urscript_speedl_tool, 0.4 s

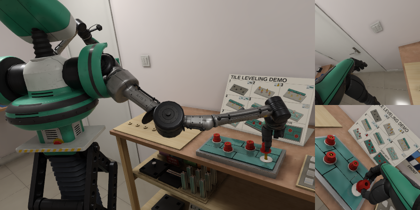R 355 467 718, -2 100 3, 41 -2 91, 19, tips 15 30 124, 24 66 125, 6 62 125, -11 43 56, -22 41 51. L -380 118 1342, 0 100 0, -18 0 -98, 96, tips 15 12 123, 21 -106 124, 4 -106 125, -13 -107 122, -28 -104 102. Base. Camera 1412, -4 33 94, 99 13 0

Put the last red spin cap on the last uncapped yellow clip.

speedl(in_tool([-0.002, -0.001, 0.011, -0.01, -0.02, 0.02]), a=5) # right
rq_move(246) # right
set_thumb([0.000, 0.000, 0.000]) # right
set_index([0.000, 0.000, 0.000]) # right
set_middle([0.000, 0.000, 0.000]) # right
set_ring([0.000, 0.000, 0.000]) # right
set_little([0.000, 0.000, 0.000]) # right
speedl(in_tool([0.000, 0.000, 0.000, 0.00, 0.00, 0.00]), a=5) # left
rq_move(0) # left
set_thumb([0.000, 0.000, 0.000]) # left
set_index([0.000, 0.000, 0.000]) # left
set_middle([0.000, 0.000, 0.000]) # left
set_ring([0.000, 0.000, 0.000]) # left
set_little([0.000, 0.000, 0.000]) # left
set_base([0.000, 0.000, 0.000])
